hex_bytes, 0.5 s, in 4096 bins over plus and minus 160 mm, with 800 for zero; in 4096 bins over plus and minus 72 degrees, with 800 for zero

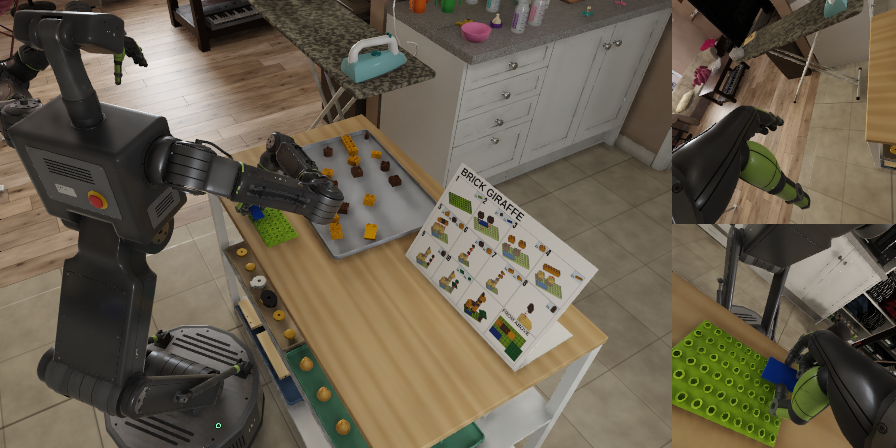R -238 1049 1159, 1 100 0, -88 1 -48, 16, tips 17 26 107, 17 68 108, 6 45 63, -10 43 56, -22 42 51. L -600 735 1427, 0 100 0, -36 0 -93, 96, tips 15 12 123, 21 -106 124, 4 -106 125, -13 -107 122, -28 -104 102. Base. Camera 1070, 0 69 73, 100 0 0

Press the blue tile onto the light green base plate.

8458248717FF80280EFF0800800800800800800800800800800800800800800800800800800800800800000800800800800800800800800800800800800800800800800800800
